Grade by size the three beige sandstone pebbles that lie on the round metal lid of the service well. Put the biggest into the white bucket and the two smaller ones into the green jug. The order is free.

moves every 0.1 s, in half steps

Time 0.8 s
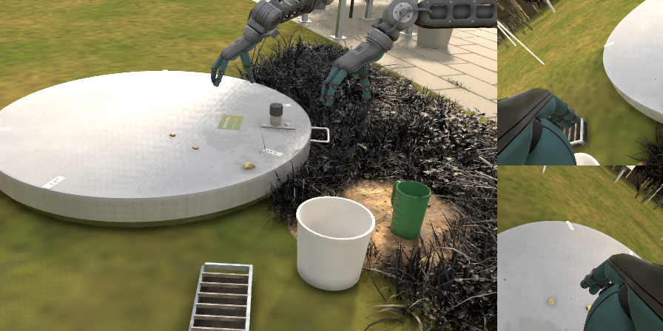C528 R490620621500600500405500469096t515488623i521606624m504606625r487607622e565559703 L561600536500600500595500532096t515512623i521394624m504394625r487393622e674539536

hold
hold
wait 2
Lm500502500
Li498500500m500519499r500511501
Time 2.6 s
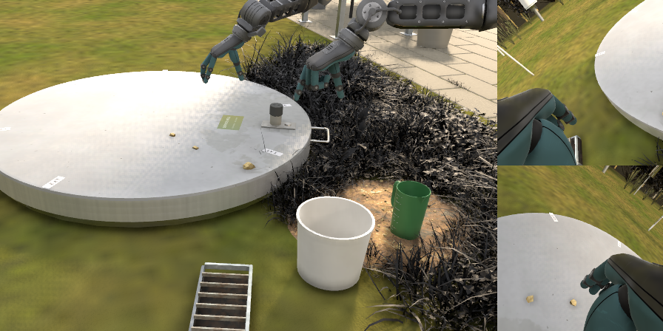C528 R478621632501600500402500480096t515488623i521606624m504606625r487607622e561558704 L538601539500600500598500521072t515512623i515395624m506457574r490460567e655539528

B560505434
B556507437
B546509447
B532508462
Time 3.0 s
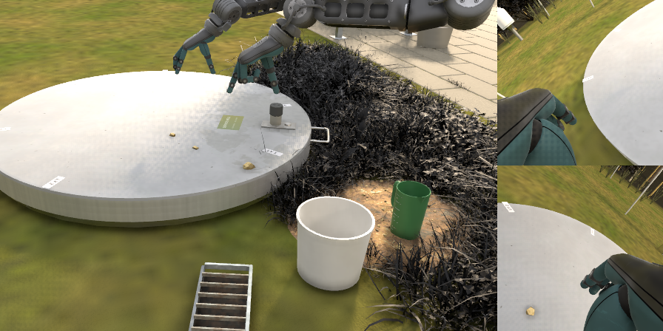C528 R456620646500600500400500496096t515488623i521606624m504606625r487607622e553558704 L501600545499600500600501505072t515512623i515394624m506457574r490460567e614539514

B516504481
hold
hold
hold
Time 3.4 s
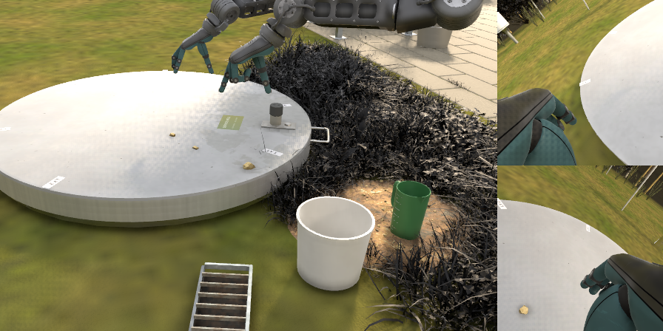C528 R456621648501600500400501498096t515488623i521606624m504606625r487607622e551558704 L499600546500600500600500503072t515512623i515394624m506457574r490460567e607539512

hold
hold
hold
hold
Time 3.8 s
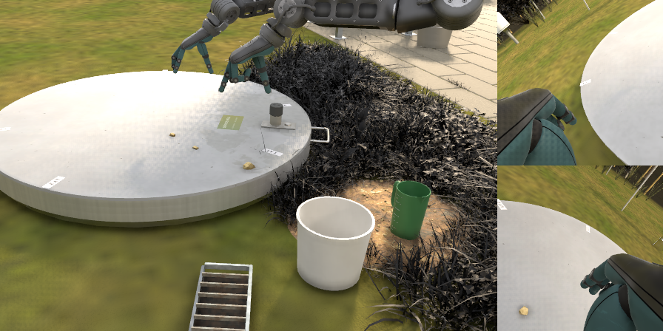C528 R455620648500600500400500498096t515488623i521606624m504606625r487607622e552558704 L498600545499600500600501503072t515512623i515394624m506457574r490460567e607539512

hold
hold
hold
L501516511500504500500t500491502i500509502
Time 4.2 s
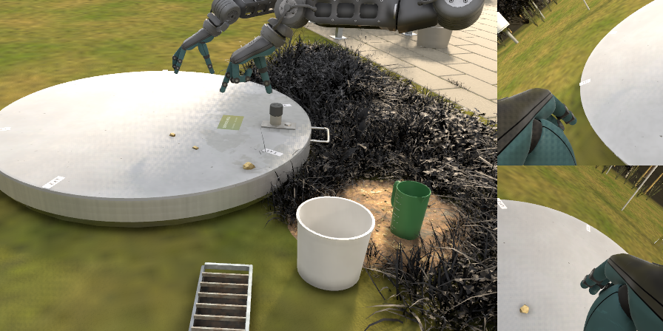C528 R456620648500600500400500498096t515488623i521606624m504606625r487607622e551558704 L498600546500600500600500503071t515512623i515395624m506457574r490460567e607539512

L503536525500510500500t500488501i500511501
L509558542500516500500t500487501i500513501
L513572551500522500500t500490497i500512493
L516582557500528500500t500490492i500513486
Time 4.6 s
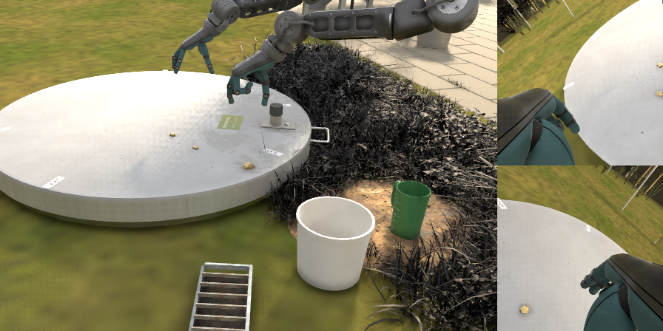C528 R456620648500600500400500498096t515488623i521606624m504606625r487607622e551558704 L500613554500600500600500490045t515496623i516414622m506457574r490460567e605542515

L514584558500532500500t500488484i500512483
L512582558500536500500t501490485i500503492
L511582557502536499500t500496491i500502495
L511584552502536499500t499499499i500501500
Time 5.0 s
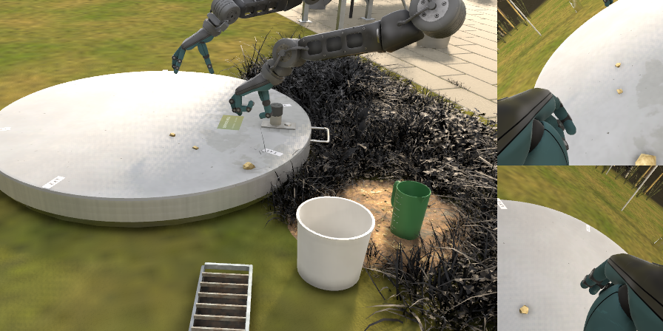C528 R456620648500600500400500498096t515488623i521606624m504606625r487607622e551558704 L502628564500600500595500469031t516485608i516421609m506457574r490460567e599545515

L512588548502536499500t500495501i501506498m500500498r500499498
L511592541501536502500t500498500i500501500m500499500r500500499
L509596533501534502500t501494498i501504499m500500498r500500498
L508594525500530500500t500502498i500497500m500500501r500500501
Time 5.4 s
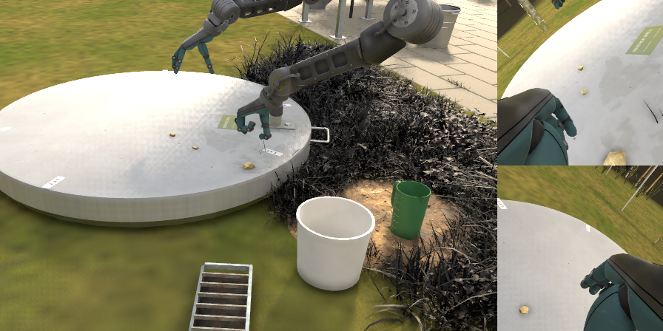C528 R456620648500600500400500498096t515488623i521606624m504606625r487607622e551558704 L505649574499600500583500444025t516480608i516426608m506456573r490460565e587549516

L504590518500526500500m500500501
L501578511502520499500
L500564504502514499500
L499546498
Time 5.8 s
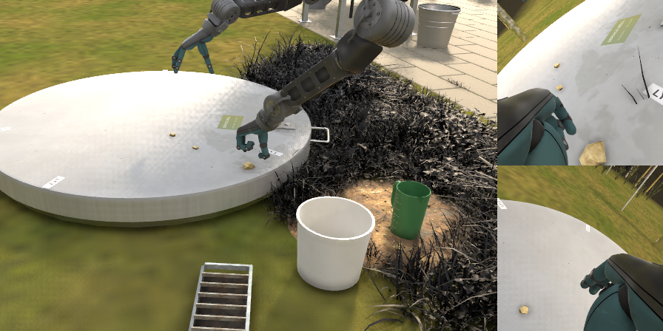C528 R456620648500600500400500498096t515488623i521606624m504606625r487607622e551558704 L505664576500600500575500434030t516484607i516422608m506456574r490460566e572551518

L502532499
L502516499
hold
hold
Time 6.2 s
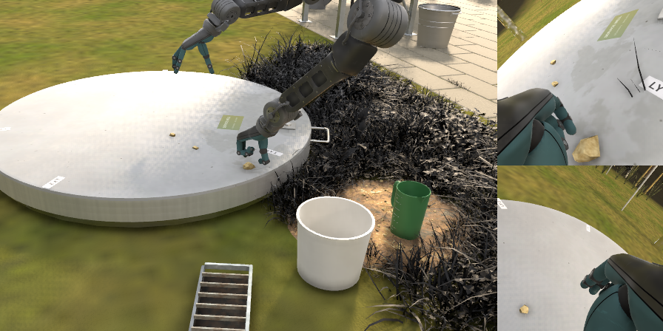C528 R456620648500600500400500498096t515488623i521606624m504606625r487607622e551558704 L505667576500600501575500434030t516484607i516422608m506456574r490460566e569552520

hold
hold
L497502504
L494504505
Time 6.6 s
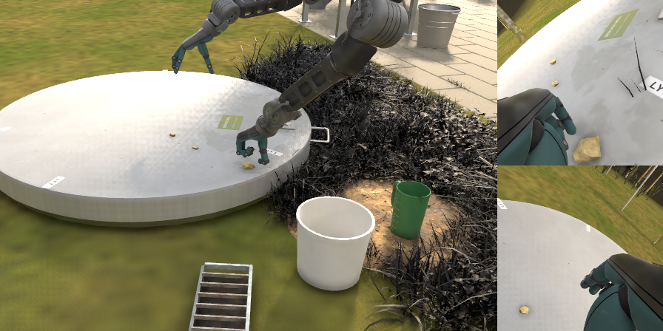C528 R456620648500600500400500498096t515488623i521606624m504606625r487607622e551558704 L505667576500600500575500434030t516484607i516422608m506456574r490460566e569552520

L492506506
L491506504
L493506503
L491506504498500501500
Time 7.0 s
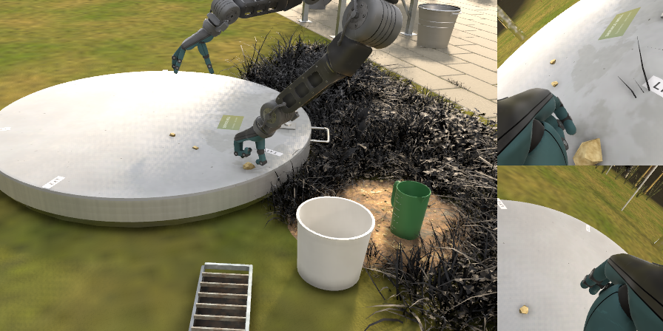C528 R456620648500600500400500498096t515488623i521606624m504606625r487607622e551558704 L503668577500600500575500434030t516484607i516422608m506456574r490460566e567553522

L491506504
L491506504
L491506504
L491506504
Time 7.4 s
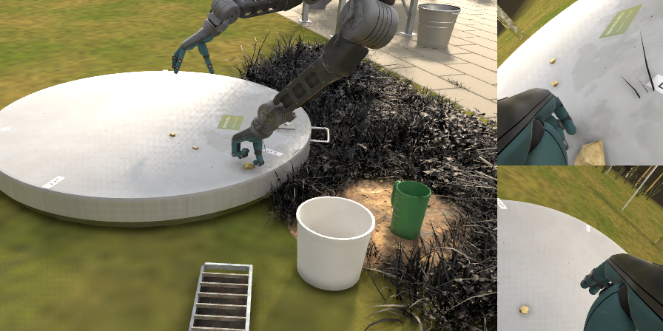C528 R456620648500600500400500498096t515488623i521606624m504606625r487607622e551558704 L501670578500600500575500434030t516484607i516422608m506456574r490460566e565554524

L493506503
L491506504
L495508504
L499510503
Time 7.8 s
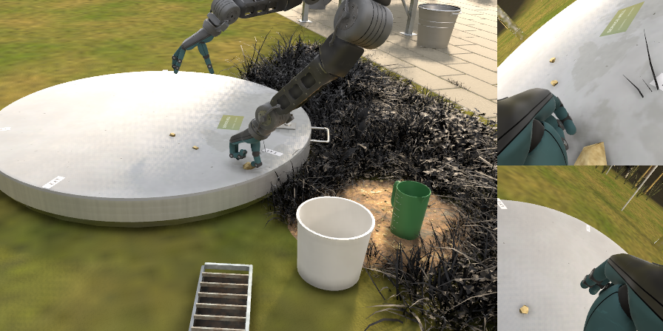C528 R456620648500600500400500498096t515488623i521606624m504606625r487607622e551558704 L500671578500600500575500434030t516484607i516422608m506456574r490460566e562554525

L500512500
L499512498
L499512498
L502512499
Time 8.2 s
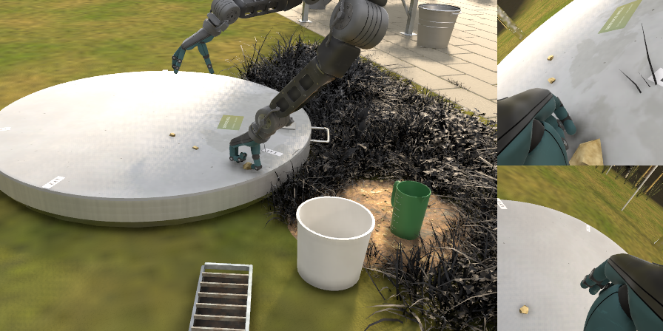C528 R456620648500600500400500498096t515488623i521606624m504606625r487607622e551558704 L500674578500600500575500434030t516484607i516422608m506456574r490460566e561554527

L500512500
L501512502500502500500
L498512501
L500500500500500500500
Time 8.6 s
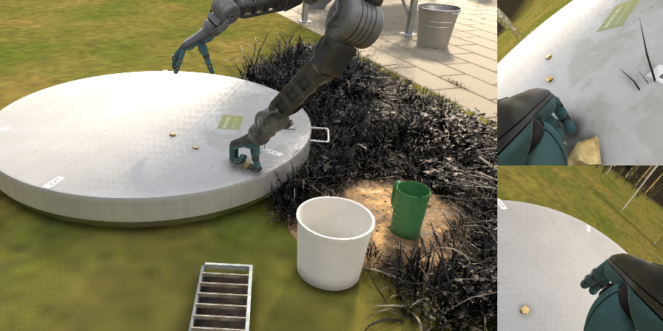C528 R456620647500600500400500498096t515488623i521606624m504606625r487607622e551558704 L500675578500600500575500433029t516484607i516423607m506456574r490460566e558554528

hold
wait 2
L502500499i499500500
hold
L502500499499500498500
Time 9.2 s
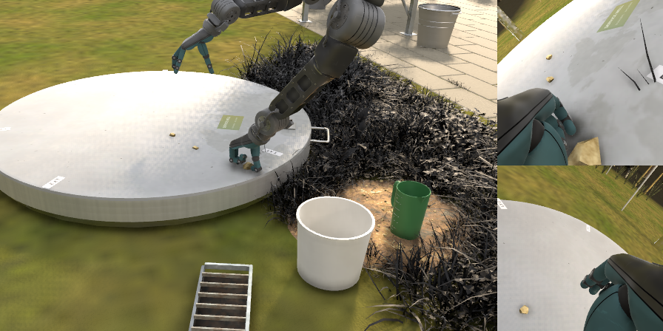C528 R456620648500600500400500498096t515488623i521606624m504606625r487607622e551558704 L500675578499600500575500434030t516484607i516423608m506456574r490460566e559555528

L502502499
L500504500
hold
hold
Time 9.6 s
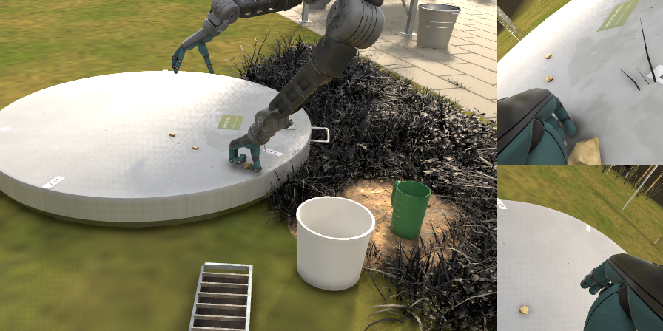C528 R456620648500600500400500498096t515488623i521606624m504606625r487607622e551558704 L500675578500600500575500434029t516484607i516423607m506456574r490460566e559555528

hold
L503504501t501495499i501505500
L504504503
L505502502t501495500
L505502502t500497500i500504501
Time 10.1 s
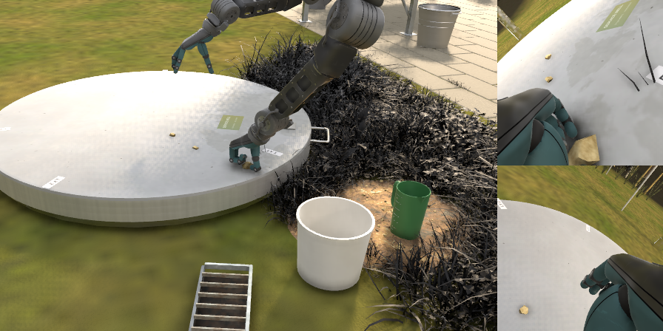C528 R455620648500600500400500498096t515488623i521606624m504606625r487607622e551558704 L500675579500600500575500434022t517479606i517428607m506456574r490460566e559555528

Li500504500
Lt500498500i500504501
Li500504501
Lt501496500i501504501
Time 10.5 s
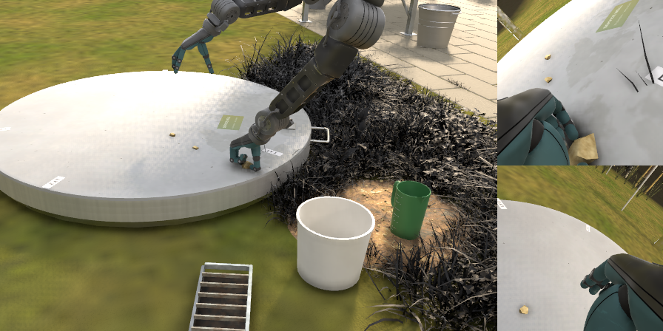C528 R456620648500600500400500498096t515488623i521606624m504606625r487607622e551558704 L500675579500600500575500434018t517477606i517432607m506456574r490460566e559555528

Li501505500
Lt500499499i500502499
L504504498t500495498i501506497m500500498r500500498
Lt500490497i501510496m500500497r500500497
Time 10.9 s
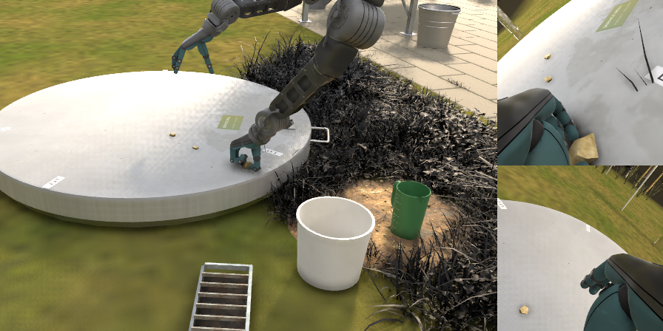C528 R456620648500600500400500498096t515488623i521606624m504606625r487607622e551558704 L500675579500600500575500434016t517475606i518433607m506456573r490460565e559555528

Lt501489497i502510496m500500497
Lt501488496i502512496m500500497r500500497
L502504499m500500497r500500497
Lm500500497
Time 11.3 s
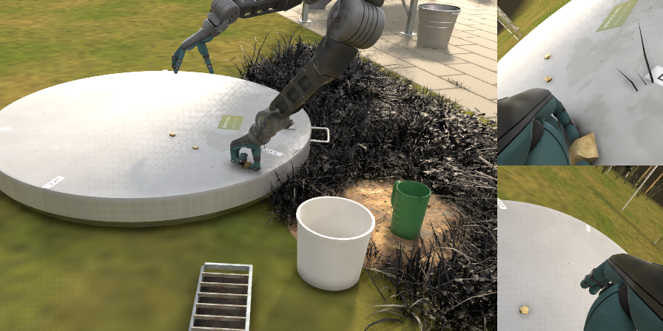C528 R456620648500600500400500498096t515488623i521606624m504606625r487607622e551558704 L500675579500600500575500434015t517475606i518433607m506456569r490460562e559555528

Lm500500497r500500497
hold
Lm500500497r500499497
hold
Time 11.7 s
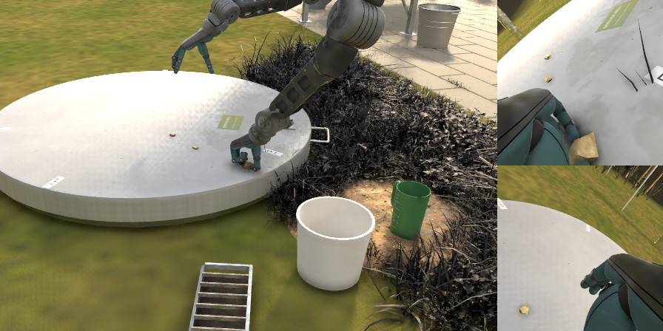C528 R456620648500600500400500498096t515488623i521606624m504606625r487607622e551558704 L500675579500600500575500434015t517475606i517433607m506456565r490459558e559555528

Lm500500497r500499498
L500500500
L500494500m500499498r499499499
L500484500
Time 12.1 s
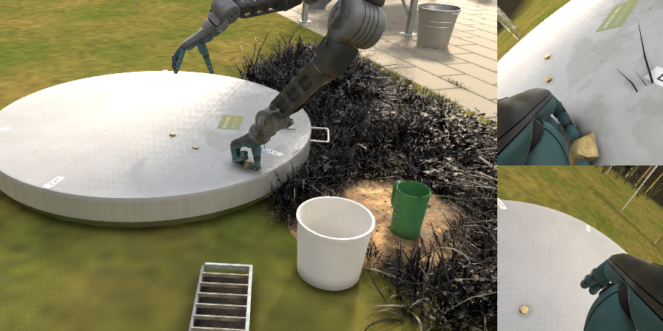C528 R456620648500600500400500498096t515488623i521606624m504606625r487607622e551558704 L501674579500600500575499434015t518474607i517433608m506455563r490458556e560555528

L500466500500498500500
L500446500500496500500
L505426496501490497500
L509410487499482494500
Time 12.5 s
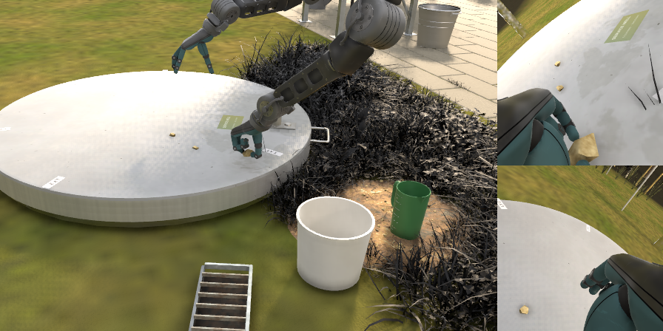C528 R456620648500600500400500498096t515488623i521606624m504606625r487607622e551558704 L501662578502600500578499437015t518474607i517433608m506455562r489458556e569554523

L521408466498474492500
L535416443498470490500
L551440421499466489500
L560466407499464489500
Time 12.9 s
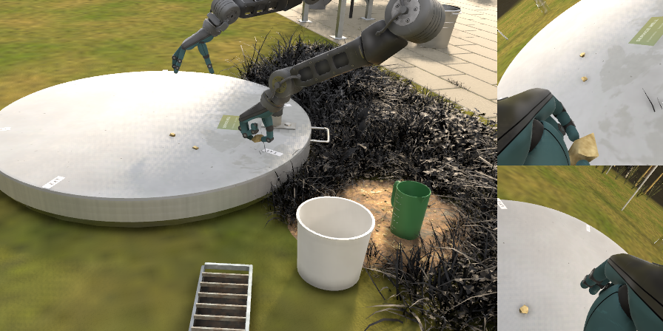C528 R456620648500600500400500498096t515488623i521606624m504606625r487607622e551558704 L509647566509600500589492456015t518474607i517433608m506455562r489458556e587548515

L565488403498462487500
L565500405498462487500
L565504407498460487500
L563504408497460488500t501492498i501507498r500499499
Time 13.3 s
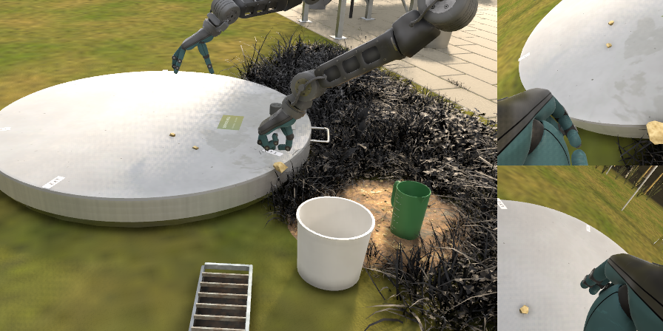C528 R456620648500600500400500498096t515488623i521606624m504606625r487607622e551558704 L521647549516599502596485478000t518465603i519444603m506455562r489458556e601540510

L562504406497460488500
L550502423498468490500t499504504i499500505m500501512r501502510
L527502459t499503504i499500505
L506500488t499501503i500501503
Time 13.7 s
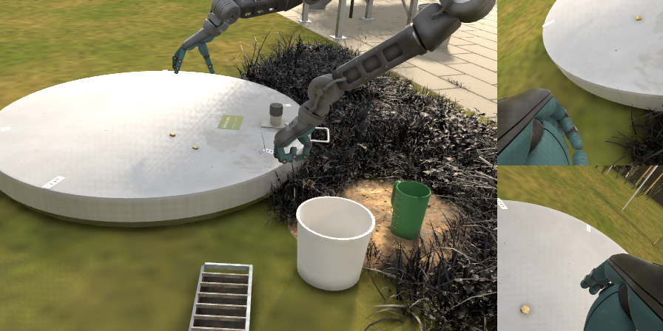C528 R456620647500600500400500498096t515488623i521606624m504606625r487607622e551558704 L531647534521598505598479499000t518464606i519446608m506457573r490460565e609535510

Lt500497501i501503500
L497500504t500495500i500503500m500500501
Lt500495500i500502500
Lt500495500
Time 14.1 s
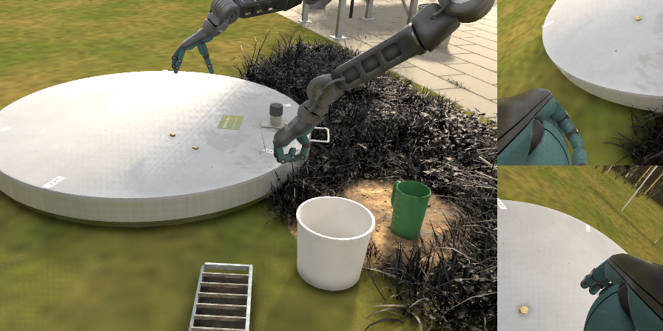C528 R456620648500600500400500498096t515488623i521606624m504606625r487607622e551558704 L531647535521598505598479499000t517460607i519448608m506457574r490459566e609535510

Lt500498498i500503498m500500499
Li501504498m500500497r500500497
Lt501498498m500500498
Lt501500501i500500502m500500498
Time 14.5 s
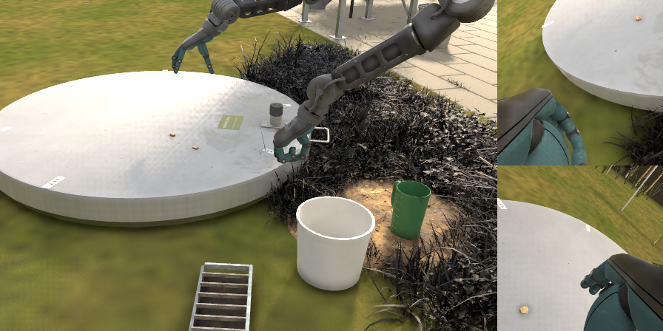C528 R456620648500600500400500498096t515488623i521606624m504606625r487607622e551558704 L531647535521598505598479499000t518460606i520449608m506457572r490459563e609536510

Lt501507509i497486513
Lt495529518i495464518m500500501r500500501
Lt497541516i496455513m500500502r500500502
Lt497541507i499462502m500500503r500500503
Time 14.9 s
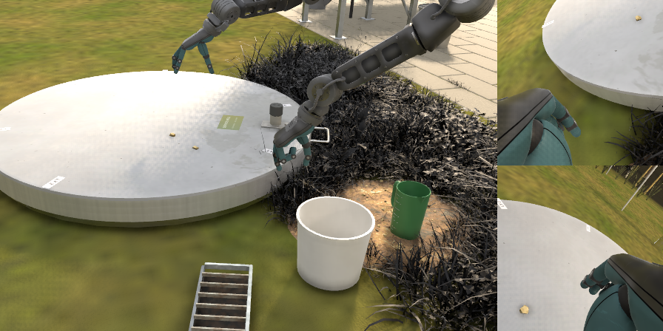C528 R456620648500600500400500498096t515488623i521606624m504606625r487607622e551558704 L531647535521598505598479499047t515494625i514408627m506457573r490459565e609536510

Lt501522500
Lt501512498i501492498
hold
Li500497499
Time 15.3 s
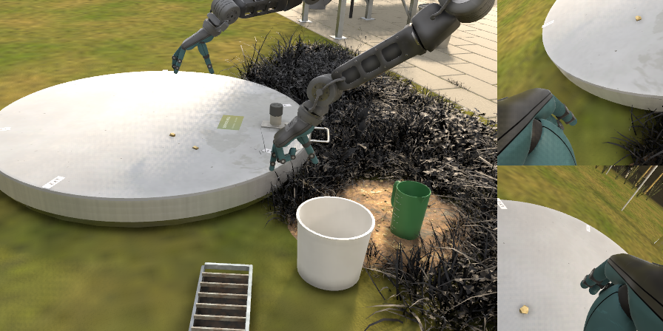C528 R456620648500600500400500498096t515488623i521606624m504606625r487607622e551558704 L531647535521598505598479499071t515511623i516395624m506457574r490459566e609536510

B500500499
B497499493
B492498482
B486496468
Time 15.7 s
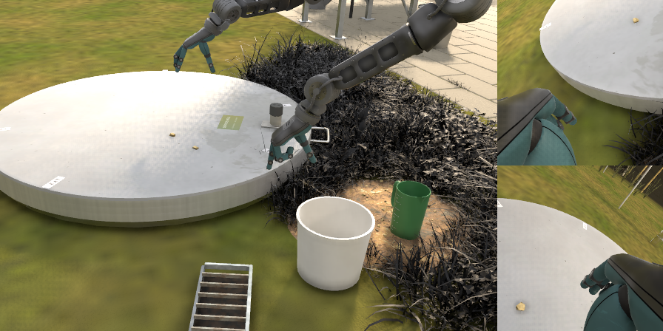C528 R458620652500600500400500501096t515488623i521606624m504606625r487607622e554558705 L529647536521598504598479496071t515512623i515395624m506457574r490459566e608536510

B481494455
B477491444
B473489435
B470487427
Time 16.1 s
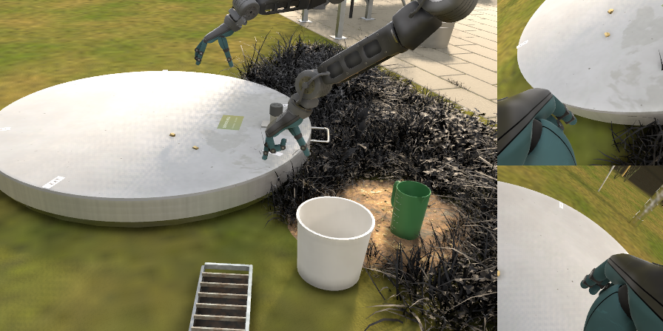C528 R472620672500600500401500515096t515488623i521606624m504606625r487607622e575558712 L527647548522598501596479483071t515512623i515395624m506457574r490459566e600536510

B468485422
B468482418
B469479417
B471478418
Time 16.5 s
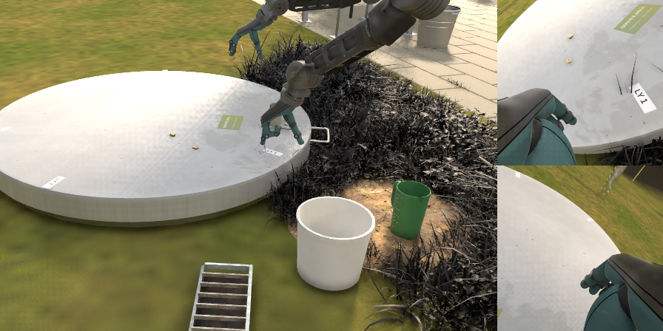C528 R499620703500600499407501537096t515488623i521606624m504606625r487607622e609558718 L525647569522598496590479461071t515512623i515395624m506457574r490459566e588536517

B473478422
B476478428
B480479436
B484482445
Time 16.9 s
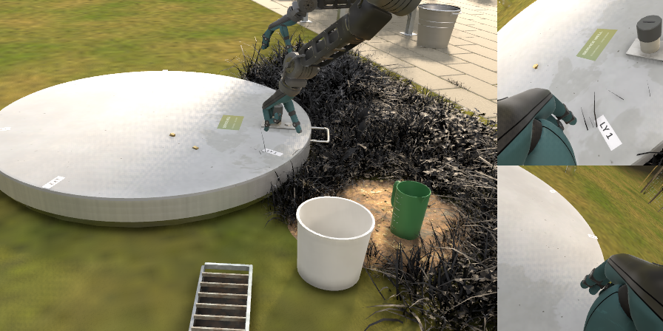C528 R533620730500600499418500557096t515488623i521606624m504606625r487607622e640558720 L527647595520598491579478442071t515512623i515395624m506457574r490459566e577536527

B488485456
B492489468
B496494481
hold
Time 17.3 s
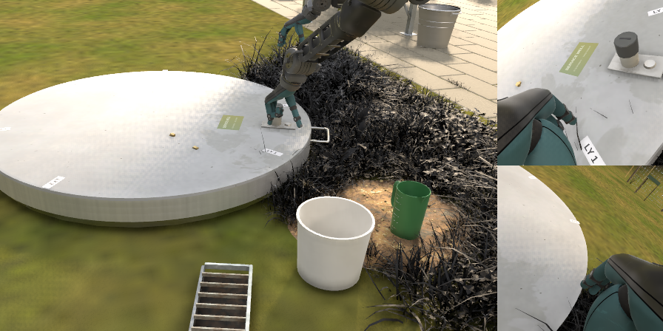C528 R545620740500600500423500563096t515488623i521606624m504606625r487607622e654558720 L529647605519598490574479436071t515512623i515395624m506457574r490459566e573536534

hold
hold
hold
hold
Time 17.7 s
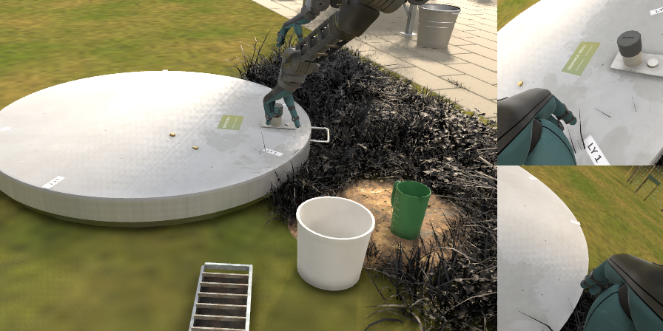C528 R544620739500600500422500563096t515488623i521606624m504606625r487607622e654558720 L528647604519598490574479436071t515512623i515395624m506457574r490459566e572536534

hold
Le480492496
Le456484492
Le443478492
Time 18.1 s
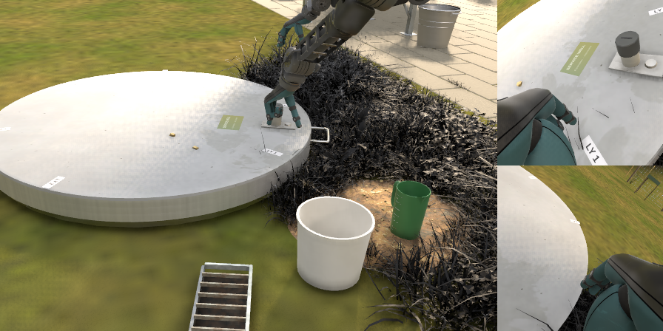C528 R545620739500600500422500563096t515488623i521606624m504606625r487607622e654558720 L528647604519598490574479436071t516512623i515395624m506457574r490459566e568534533

Le440476495
Le442476499
Le444478502
L508502498500496500500t500490501i500510501e465486501
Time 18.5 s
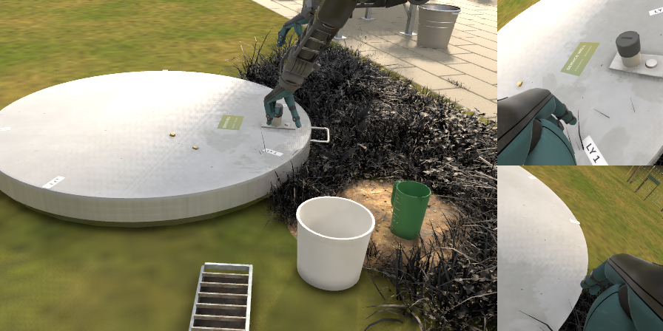C528 R545620739500600500423500563096t515488623i521606624m504606625r487607622e654558720 L528647604519598490574479436071t516512623i515395624m506457574r490459566e557530533

L522504496501490502500t500489501i500511501
L543506493499482503500t499486501i499514501
L559510490500474504500t499488500i499513500
L566510489501468506500t500488500i500513500
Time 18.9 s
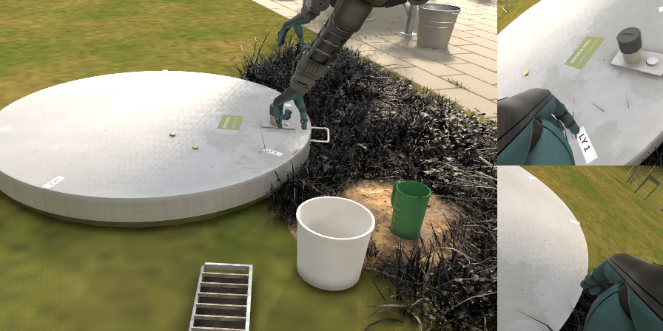C528 R544620739500600500422500563096t515488623i521606624m504606625r487607622e654558720 L537648603518598493583481447045t515495625i515414625m506457574r490459566e565531532

L566512489499464507500t500498500i500501500e610520503
L561512489499462507500t501491500i501507500m500500499r500500499e608518513
L555512489500462509500t500496500i500503500m499500500r500501500e612516522
L555516489500462509500t500497500m499500500e617516533
